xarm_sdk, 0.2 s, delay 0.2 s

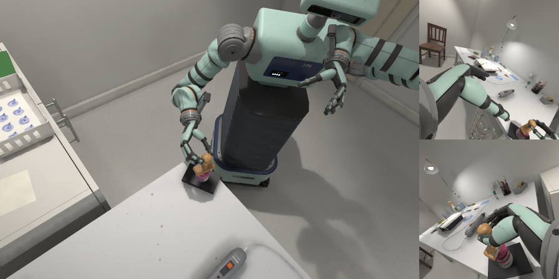R 550 -293 134, 62 74 -26, 77 -64 1, 23, tips 13 22 104, 19 58 105, 3 58 105. L 444 -41 317, 51 -75 -42, -83 -55 -3, 81, tips 13 10 103, 18 -89 104, 3 -89 105. Camera 909 -334 719, -58 7 -81, -6 99 13
right.set_servo_cartesian([550.0, -293.3, 133.6, 177.1, -74.8, 52.7])
right.set_gripper_position(244)
right.move_thumb(13.3, 22.1, 104.2)
right.move_index(18.6, 57.9, 104.9)
right.move_middle(3.1, 57.8, 105.0)
left.set_servo_cartesian([443.8, -40.8, 316.6, -176.5, -65.1, -59.6])
left.set_gripper_position(850)
left.move_thumb(12.7, 10.3, 103.3)
left.move_index(17.8, -89.0, 104.3)
left.move_middle(3.4, -89.5, 105.3)

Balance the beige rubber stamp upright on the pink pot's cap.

right.set_servo_cartesian([550.3, -293.2, 133.5, 176.9, -74.8, 52.9])
right.set_gripper_position(254)
right.move_thumb(13.2, 20.9, 104.3)
right.move_index(18.6, 59.0, 104.9)
right.move_middle(3.1, 58.9, 105.0)
left.set_servo_cartesian([444.0, -40.9, 316.5, -176.4, -65.2, -59.7])
